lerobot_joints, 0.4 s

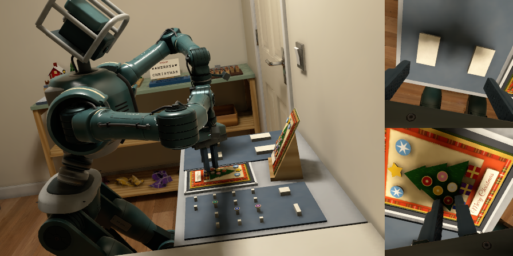R joints 91 36 -94 118 -90 86 -37, 368 -95 32, -1 2 -100, -86 -50 0, 19. L joints 117 37 -106 117 -70 81 -105, 375 116 122, -1 0 -100, 0 -100 0, 110. Torso joints 286. Base. Camera 388 -1293 535, -5 95 -30, 99 0 -15
{"right_j1.pos": 90.6, "right_j2.pos": 35.6, "right_j3.pos": -93.8, "right_j4.pos": 118.4, "right_j5.pos": -90.3, "right_j6.pos": 85.9, "right_j7.pos": -37.3, "right_grip.pos": 17, "left_j1.pos": 116.8, "left_j2.pos": 36.8, "left_j3.pos": -105.9, "left_j4.pos": 116.8, "left_j5.pos": -70.2, "left_j6.pos": 81.5, "left_j7.pos": -104.6, "left_grip.pos": 100, "t1.pos": 286.5, "forward.pos": 0.0, "left.pos": 0.0, "turn_left.pos": 0.0}

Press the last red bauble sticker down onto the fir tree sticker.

{"right_j1.pos": 91.0, "right_j2.pos": 35.6, "right_j3.pos": -93.4, "right_j4.pos": 118.5, "right_j5.pos": -89.7, "right_j6.pos": 86.3, "right_j7.pos": -37.3, "right_grip.pos": 6, "left_j1.pos": 116.8, "left_j2.pos": 36.8, "left_j3.pos": -105.9, "left_j4.pos": 116.8, "left_j5.pos": -70.2, "left_j6.pos": 81.5, "left_j7.pos": -104.6, "left_grip.pos": 100, "t1.pos": 286.5, "forward.pos": -0.1, "left.pos": 0.2, "turn_left.pos": 0.0}
